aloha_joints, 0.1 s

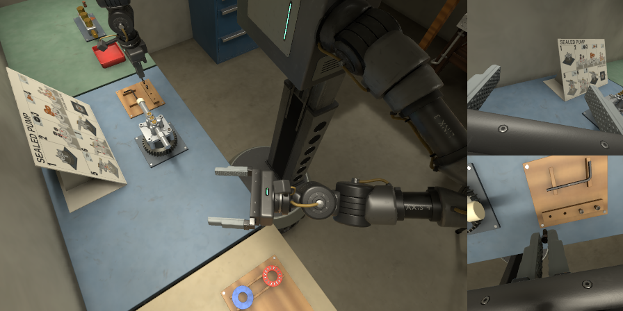R joints 101 39 -120 115 -66 -2 -21, 463 -282 170, 0 0 -100, 7 -100 0, 9. L joints -29 76 -7 133 18 -3 -127, 457 332 304, 84 -54 -7, -55 -84 -5, 110. Torso joints 871. Base. Camera 553 571 868, -26 -47 -84, -88 48 1
[-0.514, 1.324, -0.126, 2.319, 0.308, -0.049, -2.217, 1.00, 1.768, 0.680, -2.093, 2.011, -1.147, -0.026, -0.360, 0.08, 0.871, 0.000, 0.000, 0.000]

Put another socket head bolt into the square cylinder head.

[-0.513, 1.325, -0.126, 2.320, 0.307, -0.051, -2.216, 1.00, 1.812, 0.600, -2.070, 1.987, -1.162, 0.039, -0.700, 0.00, 0.871, 0.000, 0.000, 0.000]
